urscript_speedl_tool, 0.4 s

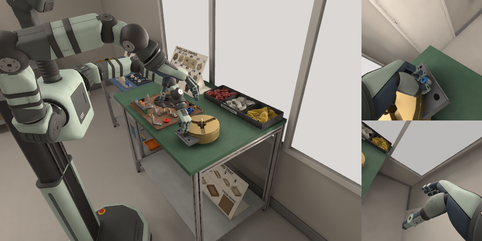R -29 304 601, 0 100 0, 100 0 6, 81, tips 13 -10 103, 18 89 104, 3 89 105, -11 90 102. L -42 699 974, -13 98 -13, -54 4 84, 9, tips 13 -24 105, 20 -47 106, 5 -44 105, -9 -36 47. Base. Camera 762, -4 54 84, 100 7 0

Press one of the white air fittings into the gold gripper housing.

speedl(in_tool([0.000, 0.000, 0.000, 0.00, 0.00, 0.00]), a=5) # right
rq_move(0) # right
set_thumb([0.000, 0.000, 0.000]) # right
set_index([0.000, 0.000, 0.000]) # right
set_middle([0.000, 0.000, 0.000]) # right
set_ring([0.000, 0.000, 0.000]) # right
speedl(in_tool([0.000, 0.000, 0.000, 0.00, 0.00, 0.00]), a=5) # left
rq_move(214) # left
set_thumb([0.000, 0.012, 0.000]) # left
set_index([-0.001, -0.013, 0.001]) # left
set_middle([0.000, -0.009, 0.000]) # left
set_ring([0.000, 0.000, 0.000]) # left
set_base([0.000, 0.000, 0.000])
